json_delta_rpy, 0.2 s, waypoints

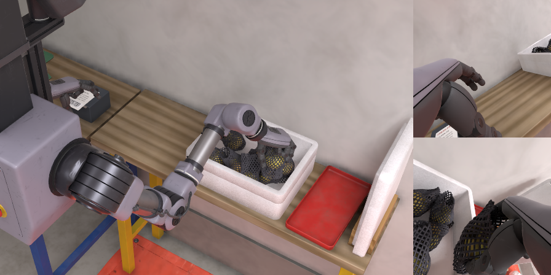R 611 -358 180, -4 -20 -98, 83 -55 8, 56, tips 14 9 124, 24 81 125, 5 79 125, -12 43 56, -28 40 50. L 479 241 193, 34 -32 -88, -88 21 -42, 82, tips 15 2 124, 25 -95 126, 5 -95 125, -11 -40 66, -27 -38 59. Base. Camera -519 -776 1376, 63 36 -69, 53 -85 3

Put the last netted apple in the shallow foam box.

{"right": {"position": {"x": -2.3, "y": 2.2, "z": -20.5}, "rotation": {"roll": -7.2, "pitch": 0.7, "yaw": -4.5}, "grip": 0.43, "thumb": {"thumb_x": 1.1, "thumb_y": 16.3, "thumb_z": -1.1}, "index": {"index_x": -0.9, "index_y": -7.7, "index_z": -0.1}, "middle": {"middle_x": 0.0, "middle_y": -7.4, "middle_z": -0.9}, "ring": {"ring_x": 0.1, "ring_y": 0.0, "ring_z": 0.2}, "little": {"little_x": 0.0, "little_y": 0.0, "little_z": -0.1}}, "left": {"position": {"x": 0.0, "y": -0.2, "z": 0.0}, "thumb": {"thumb_x": 0.1, "thumb_y": -0.3, "thumb_z": 0.1}, "index": {"index_x": -0.1, "index_y": 0.1, "index_z": -0.2}, "ring": {"ring_x": 0.0, "ring_y": 0.0, "ring_z": -0.4}, "little": {"little_x": 0.0, "little_y": 0.0, "little_z": 0.1}}, "base": {"forward": 0.0, "left": 0.1, "turn_left": 0.0}}
